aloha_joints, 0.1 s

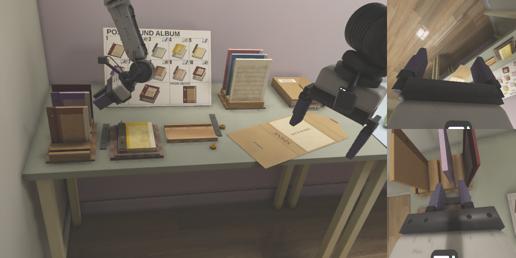R joints 18 57 -96 89 -19 -75 -27, 245 -497 126, 49 -63 -61, -79 -61 0, 30. L joints 39 39 -52 110 55 -92 -139, 472 183 389, 9 -14 -99, -24 -96 12, 94. Torso joints 758. Base. Camera 1021 177 693, -77 -33 -54, -45 89 9
[0.682, 0.688, -0.913, 1.922, 0.967, -1.606, -2.430, 1.00, 0.308, 1.003, -1.678, 1.560, -0.328, -1.316, -0.474, 0.32, 0.758, 0.000, 0.000, 0.000]

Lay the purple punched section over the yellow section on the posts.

[0.682, 0.688, -0.913, 1.922, 0.967, -1.606, -2.429, 1.00, 0.316, 0.979, -1.671, 1.466, -0.325, -1.245, -0.464, 0.32, 0.758, 0.000, 0.000, 0.000]
